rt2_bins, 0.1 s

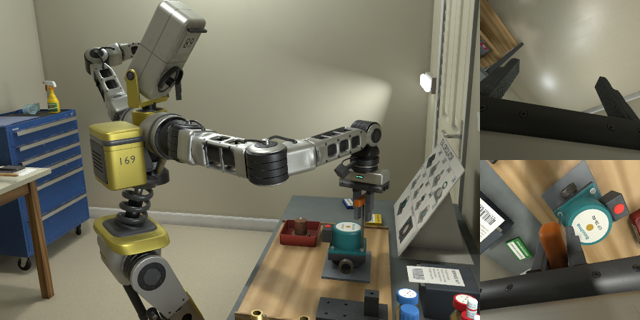R 380 -517 174, 0 0 -100, -32 95 0, 17. L 311 448 404, 0 0 -100, 0 100 0, 110. Base. Camera -445 -1285 615, 51 82 -25, 85 -53 -4

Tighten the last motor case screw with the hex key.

0 128 128 128 128 128 166 254 128 128 128 128 128 128 0 128 128 128
